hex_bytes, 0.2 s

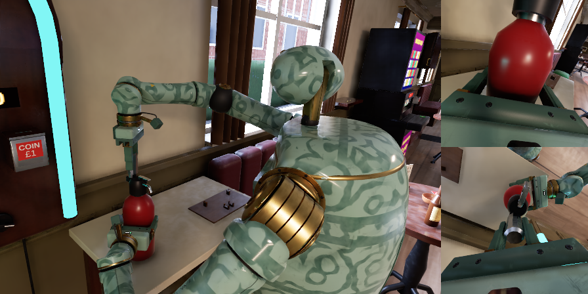R -244 338 797, 1 100 1, -2 1 -100, 32. L -225 523 789, 3 -1 100, 100 1 -3, 93. Base. Camera 647, 2 32 95, 100 -6 0

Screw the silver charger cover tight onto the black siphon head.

8057FC8008007DED97C9D8008008008008008003F8800800800
